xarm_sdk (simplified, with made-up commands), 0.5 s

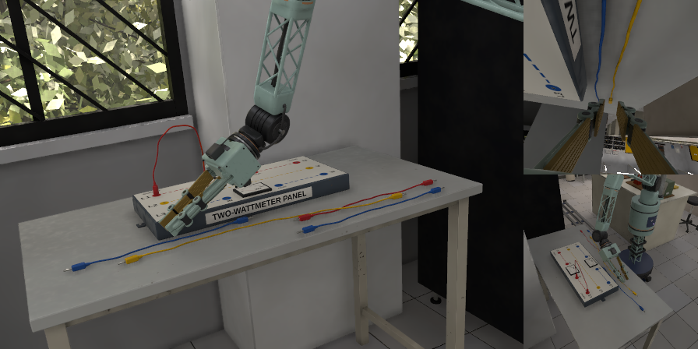R 615 -721 66, 83 7 -55, -9 100 0, 30. Camera 895 408 521, -40 -87 -30, -89 44 -9
arm.set_servo_cartesian([614.5, -721.2, 66.0, 179.8, 56.8, -175.2])
arm.set_gripper_position(143)

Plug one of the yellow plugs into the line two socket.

arm.set_servo_cartesian([644.6, -718.2, 64.1, 180.2, 55.2, -173.9])
